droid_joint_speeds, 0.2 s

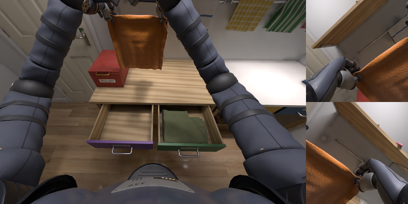R joints 80 5 -42 84 7 -87 41, 707 -34 597, 59 -2 -81, 81 -2 59, 1, tips 14 42 123, 17 59 125, 4 58 125, -12 52 119, -27 54 109. L joints 80 32 -43 92 30 -75 37, 713 191 594, 59 -2 -81, -81 3 -59, 0, tips 17 -44 122, 26 -58 126, 5 -57 125, -12 -49 119, -28 -53 109. Torso joints 682. Base. Head 0 52. Camera 126 0 731, 61 0 -79, 0 -100 0

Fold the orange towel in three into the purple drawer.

[-0.17, -0.09, -0.13, 0.35, -0.15, -0.30, 0.18, 1.00, 0.000, 0.000, 0.000, 0.000, 0.000, 0.000, 0.000, 0.000, 0.000, 0.000, 0.000, 0.000, 0.000, 0.000, 0.000, -0.24, 0.42, 0.05, 0.51, 0.17, -0.05, 0.15, 1.00, 0.000, 0.000, 0.000, 0.000, 0.000, 0.000, 0.000, 0.000, 0.000, 0.000, 0.000, 0.000, 0.000, 0.000, 0.000, -0.001, 0.000, 0.000, 0.00, 0.00, 0.00]
